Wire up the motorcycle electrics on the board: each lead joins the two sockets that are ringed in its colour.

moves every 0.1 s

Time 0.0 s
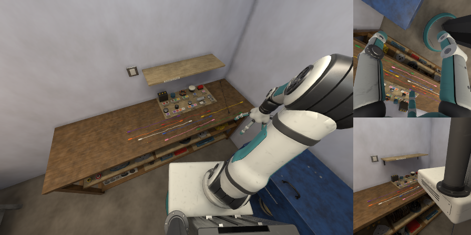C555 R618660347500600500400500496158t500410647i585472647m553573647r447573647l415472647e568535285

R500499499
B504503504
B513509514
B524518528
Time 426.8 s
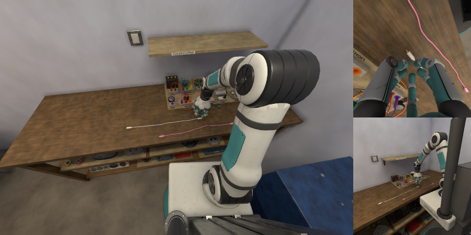C555 R542663373497600499401497483024t500480647i519494647m512516647r489516647l481494647e547536294

hold
Rt500489500i502499500m501502500r498502500l498499500
Rt500488499
Rt500487500
Rt500491500
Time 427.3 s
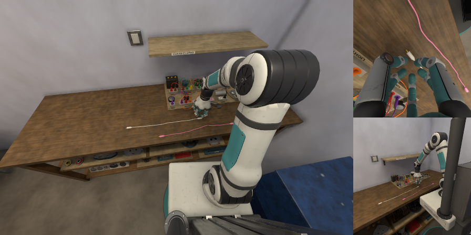C555 R542663373497600499401497483032t500470646i520493647m513517647r487517647l480493647e547536295

Rl499500500
hold
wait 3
Ri496501500l504501500
hold
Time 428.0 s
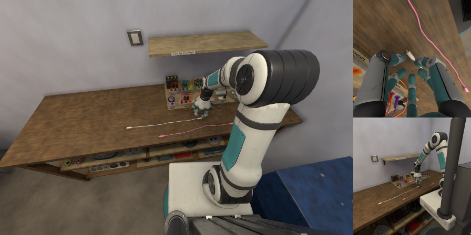C555 R542663373497600499401497483038t500463647i521493647m513518647r487518647l479493647e547536295

Ri497501500
hold
hold
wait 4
R500505499
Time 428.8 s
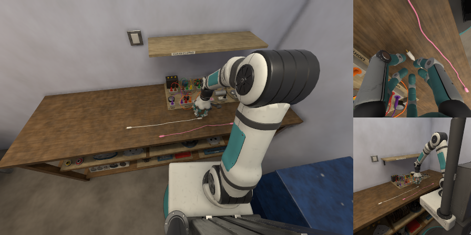C555 R542663373497600499401497483038t500463647i518494647m513518647r487518647l483494647e547536295

R499511498
R499516498
R499517498501501500500
R500515498
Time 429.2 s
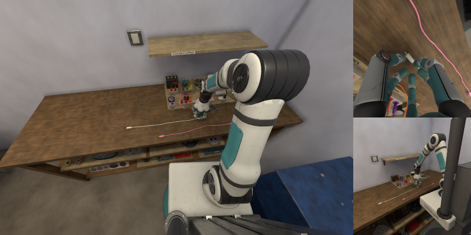C555 R541670373497600500401497484038t500463647i518494647m513518647r487518647l483494647e546537298

R501513498
R501511499
R501509500
R501506500
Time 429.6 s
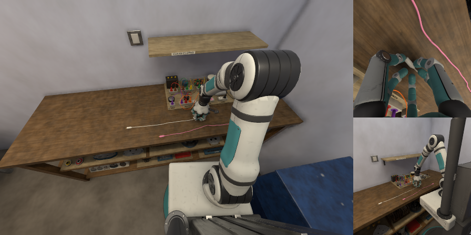C555 R541674372497600500401497484038t500463647i518494647m513518647r487518647l483494647e546539301

R501504499500500500500
R500503499
R500503499
Rt500500499
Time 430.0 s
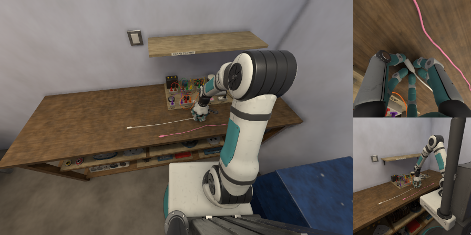C555 R541677373498600500401498484038t500463647i518494647m513518647r487518647l483494647e546540303

Rt500501499
R501500499t500501499
Rt500502499
Rt500502500
hold
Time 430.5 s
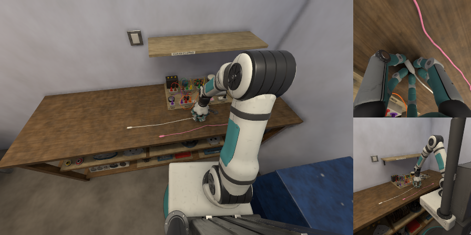C555 R541677373498600500401498484037t500464645i518494647m513518647r487518647l483494647e546540303

Rt500501501
Rt500499501i497501500m498497500r502497500l503501500
Rt500498501
Rt500497501i497501500m498497500r502497500l503501500
Rt500496501i497501500m498497500r502497500l503501500
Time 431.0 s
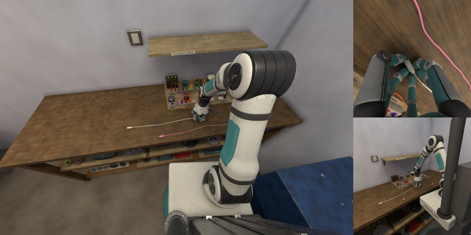C555 R541677373498600500401498484033t500464647i515495647m511516647r488515647l485495647e546540303

Ri497501500m498497500r502497500l503501500
Ri497501500m498497500r502497500l503501500
Rt500500499i497501500m498497500r502497500l503501500
Rt500503498i497501500l503502500
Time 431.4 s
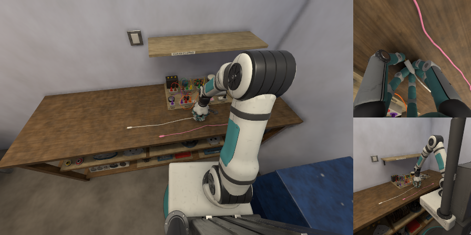C555 R541677373498600500401498484031t500461647i513496648m509513647r491512647l487496647e546540303

Rt500505498l503502500
Rt500507498i497501500
Rt500507498i496501500l504501500
Rt500506499
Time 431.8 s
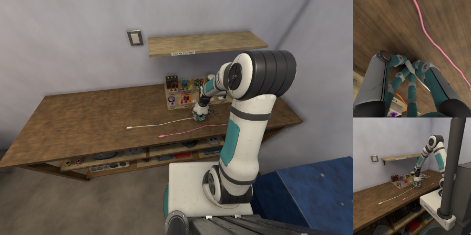C555 R541677373498600500401498484025t500467645i512496649m509512647r491512647l488497649e546540303

Rt500502500i495501498r502499498l506500498
R500500499t500499502i492501496m499499499l509501496
R500497499
R500493499
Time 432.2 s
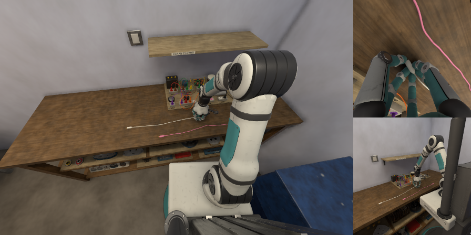C555 R541676373498600500401498484025t500467647i512497649m509512647r491512646l489497649e546540302

R501490499t500496500i494501497r500499500l503500498
R501488499i492501496r501499501l504500498
R501486499r501498500
R501487499i491500496r502498500l507500497
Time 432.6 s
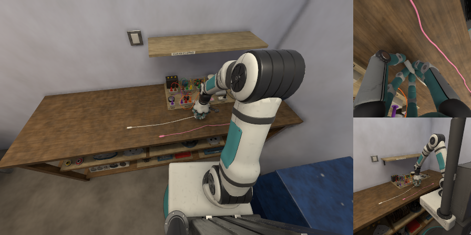C555 R541671372498600500401498484028t500463646i511496649m508512647r491512647l488497649e546538299

R501492499m499499499r503498499l509500496
Rr503498498l509499496
hold
hold
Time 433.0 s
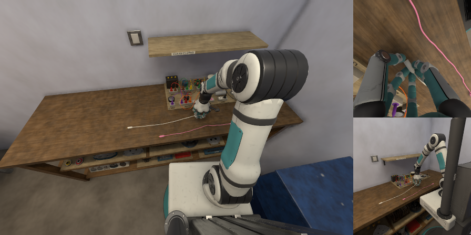C555 R541670372498600500401498484027t500463646i512495649m508511646r492511647l488496649e546537298

hold
Rt500504502i495503497m500501500r500501500l505502497
Ri494504497m500501501r499502500l506503497
Rt500504502i493505496m499502501r499503500l508504496
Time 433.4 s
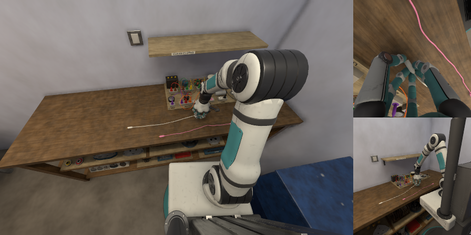C555 R541670372498600500401498484027t500466648i512497649m509512647r491512647l488497649e546537298

Rt500505502
Rt500506501i492502496m499500500l509501496
Rt500508500i491500496m499498499r501498500l509498496
Rt500510498i490498496m500496498l509497496
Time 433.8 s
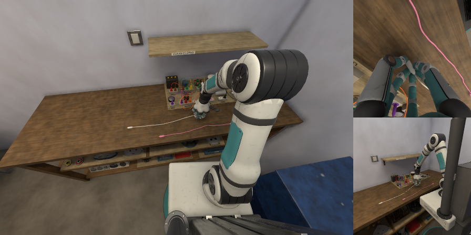C555 R541670372498600500401498484025t500471650i512499649m508513648r491514647l489499649e546537298

hold
Rt500513495i495499497m500498499l504499498
Rt500513494i495501497l504501498
Rt500514493
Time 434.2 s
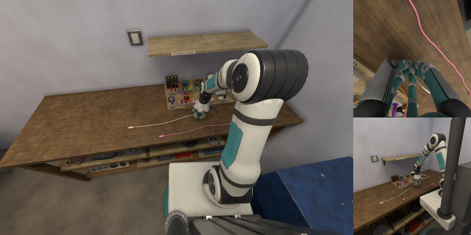C555 R541670372498600500401498484013t500484645i512498649m508511646r492512647l488498649e546537298

Rt500511495i496500498l504500498
Rt500506498l505499498
Rt500495503l505500498
R501498500t500499500i485503492m494491494r506490494l516503491
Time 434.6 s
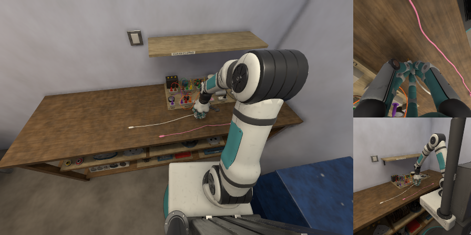C555 R541670372498600500401498484012t500488644i512498649m508512647r492512647l488498649e546537298

R501495500t500507495i476506484m488484488r512483487l525506484
R500492499t500515490i471509478m486480483r514479483l530509478
R500490499t500514491m487483486r513482485
R501489499r512483486
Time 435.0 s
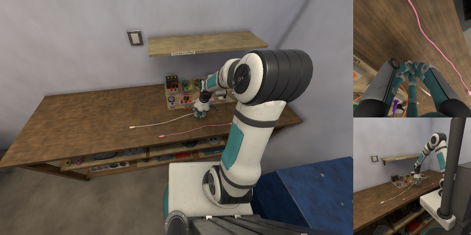C555 R541667373498600500401498484007t500488643i511497648m506509645r494509645l489498648e546537297

R501487499m488483487
R501485499
R501485499
R501489499
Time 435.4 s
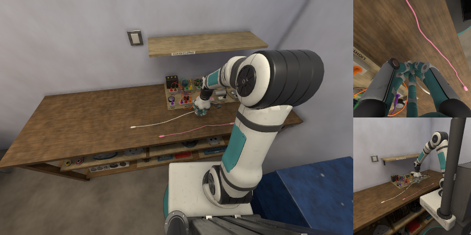C555 R541662372498600500401498484007t500488643i511497648m506509645r494509645l489498648e546535293

hold
hold
hold
R501497500i471508479m489483487l530508478
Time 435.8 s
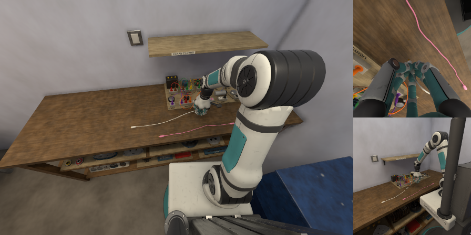C555 R541661372498600500401498484007t500488643i511497648m506509645r494509645l489498648e546535292

R501488501501502501500t500511493i474507481m491485489r510485489l528507480
R500481503503505502500t500510494i475507483m492486490r509486490l526507482
R500482507505509504500i476507484m492487491r508487491l525507483
R499488511506513506500t500509495i477506485m493488492r507488492l524506484
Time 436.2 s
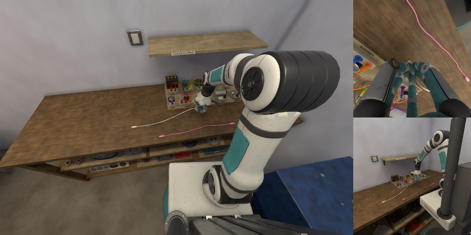C555 R541655375495600504401495491007t500488643i511497648m507509645r494509645l489497649e547533289

R499493513506516507500m493489492
R499496513506516507500m494489493r507489493l523506485
R499497512505516507500t500509495i478506486r506489493
R499498511505516507500l523505485
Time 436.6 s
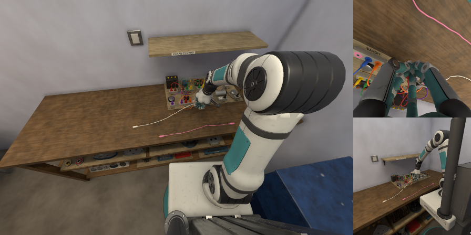C555 R540653381486598515403483517007t500488644i511497648m507509645r493509646l489497649e548533288

R500499511505516507500
R500499510504516507500m494490493r506490493
R499499510504516507500
R499499510504516507500
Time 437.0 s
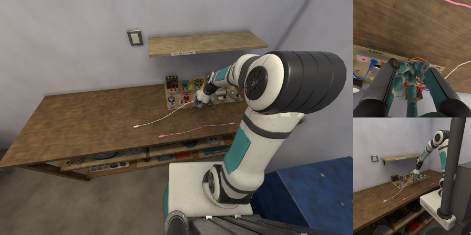C555 R539653387481595525412472538007t500488644i511497648m507509645r493509646l489497649e548533288

R499499510504516508500
R499500511503516508500t500506497i479506487m491488491r509487491l522506486
R499500511503516507500
R499500511503516507500
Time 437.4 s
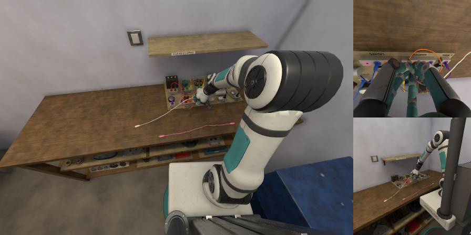C555 R538653392478591535427461557007t500487644i511497648m507509645r494509646l489497649e549534289

R499501512503516508500
R499502513502516508500
R498502514502516507500
R497503515502516507500
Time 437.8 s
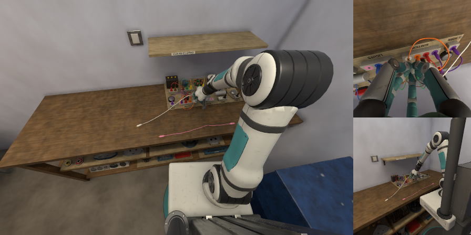C555 R537654399478588543448452571007t500487644i511497648m507509645r494509646l489497649e549535292

R497507518502513506500
R496510521501509505500
R496510521501505503500
R497508517
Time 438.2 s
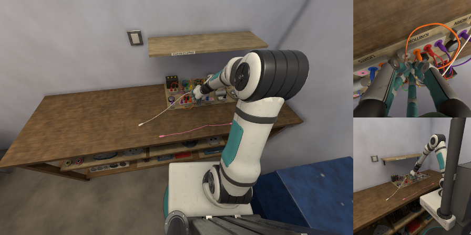C555 R535659407478586546459449576007t500487644i511497648m507509645r494509646l489497649e548538300

R499504509
hold
hold
hold
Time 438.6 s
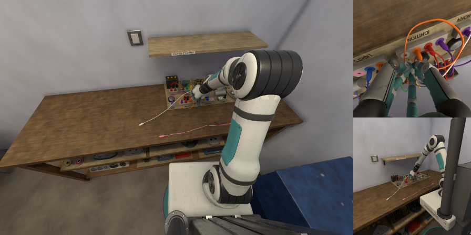C555 R535659409478586546459449575007t500487644i511497648m507509645r494509646l489497649e548539302

hold
R500503498t500509495i476507484m490486489r510486489l524507484
R500507498t500510494i475508482m489485488r511484487l526508482
R500508498i474508482
R501506499
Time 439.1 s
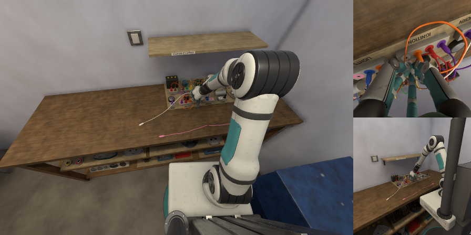C555 R534662409478586546459449575007t500488644i511497648m507509645r494509645l489497649e548540303

R504502499
R509500500
R512499501
R513499501
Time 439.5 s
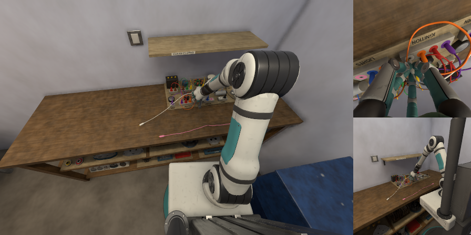C555 R537663409478586546459449575007t500488644i511497648m507509645r494509645l489497649e549541304

R513499501
R513499501
R512500501
R510501500
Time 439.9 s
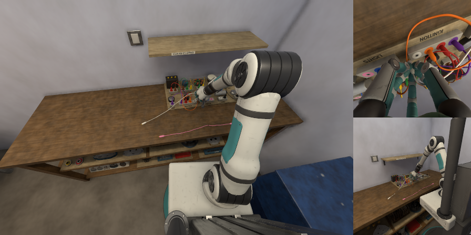C555 R542663410477586546459448575007t500488644i511497648m507509645r494509645l489497649e551541305

R508502500
R506503500
R503498499
R500493499
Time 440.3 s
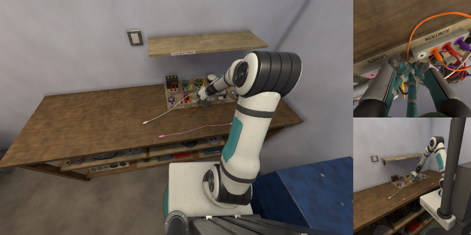C555 R545664410477586546459449575007t500488644i511497648m507509645r494509645l489497649e552542306

R496491499
R493493499
R489494498
R486494498
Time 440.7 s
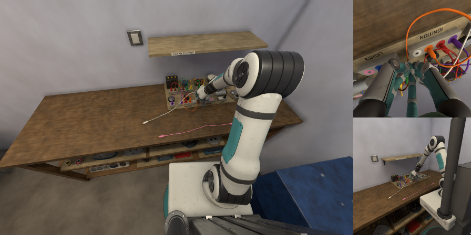C555 R542661410478586546459449575007t500488644i511497648m507509645r494509645l489497649e551540304

R486494498
R487495498
R492497498
R496499499
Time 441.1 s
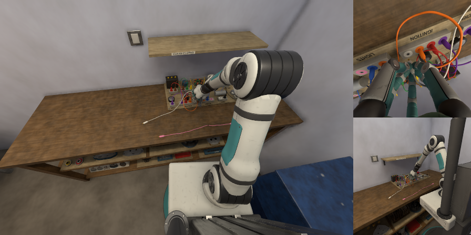C555 R537659410478586546459449575007t500488644i511497648m507509645r494509645l489497649e549540302

hold
R500499499
hold
hold
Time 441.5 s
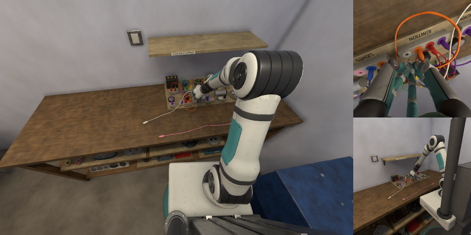C555 R536659409478586546459449575007t500488644i511497648m507509645r494509645l489497649e549540302

R501503499498500500500t500511493i472509480m487483486r513482485l528508480
R501506499497500500500t500513492i471509479m487482485r513481484l530509478
R500507499m486482484r514481484
R500505499499500500500i471509478
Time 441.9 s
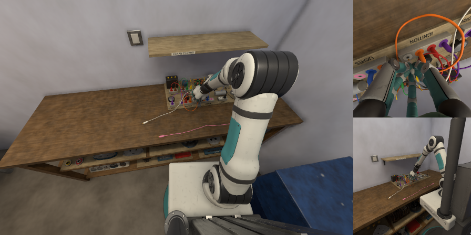C555 R536662409478587544459451577006t500488644i511497648m506508645r494509645l489497649e549541304

R501504499
R501503499
R501503499
R501503499
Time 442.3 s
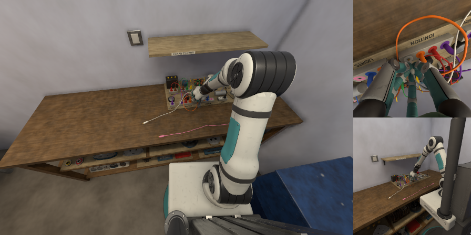C555 R536664409478587544459451577006t500488644i511497648m506509645r494509645l489497649e549541306

R501504499
R500505499
hold
hold
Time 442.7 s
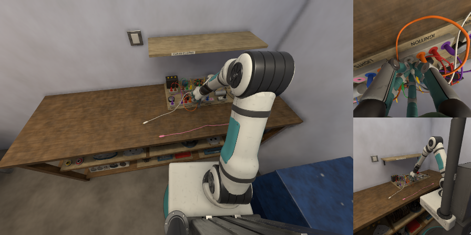C555 R536664410478587544459451577006t500488644i511497648m506509645r494509645l489498648e549542306

hold
R500504499t500519486i462512467m481474474r519473473l539511466
R500506499t500521485i460512463m480472471r521471470l541512462
R500508499t500521484i459512462m479472470r521471469l541512461
R500509500
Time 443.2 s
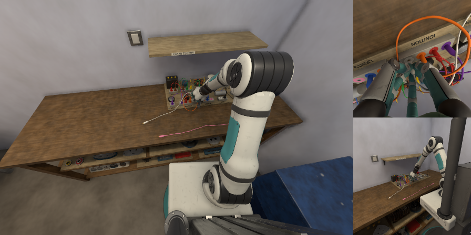C555 R536665410478587544459451577006t500489643i510498648m506509645r494509645l490498648e548542307

R500511500l541511461
R500512500
R499513500
R499512501
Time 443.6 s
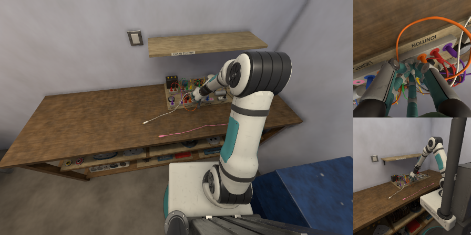C555 R536666410478587544459451577006t500490642i510498648m506509645r494509645l490498648e548543308

hold
hold
R500508500
R500504499
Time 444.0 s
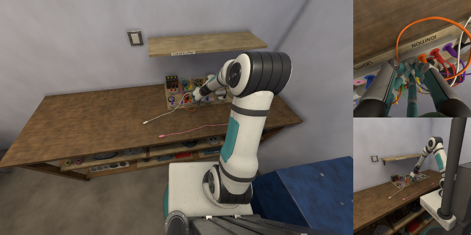C555 R536666410478587544459451577006t500490642i510498648m506509645r494509645l490498648e548543308

R500502499
R500499498
hold
hold
R501501499t500520486i460512463m480472470l541511462
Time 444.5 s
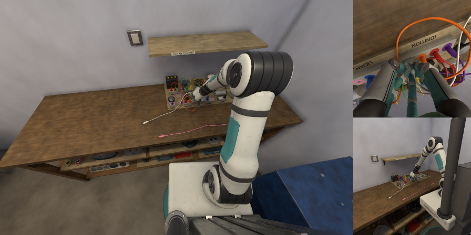C555 R536666409478587543459451577005t500490642i510498648m506509645r494509645l490498648e548542307

R501502499t500514491i469509474m485478480r515478479l532508474
Rt500501499i490502490m496494494r504493493l510502490
Rt500492504i506497498m504505501r496505501l494497498
Rt500491504i508496499m505507502r494507502l492496499
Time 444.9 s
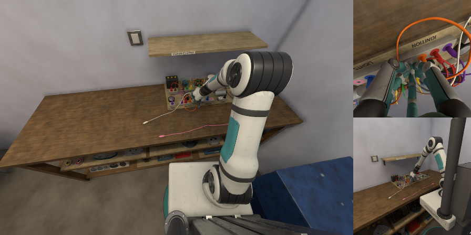C555 R536666410478587544459451577007t500488643i511497647m507509645r493510645l489498647e549542307

R501499498t500491504i509496500m506508503r494507502l491496499
R503494495i506497501m504505502
R505489490t500499500i502499500m501502500r499502500l498499500
R507486487t500501500r500500501
